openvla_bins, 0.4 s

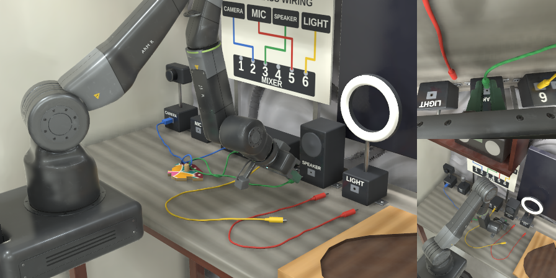R 203 90 1497, 57 44 69, -66 -26 71, 11. Base. Camera 679, -3 -93 -36

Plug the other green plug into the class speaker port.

147 122 142 128 129 125 0 128 128 128
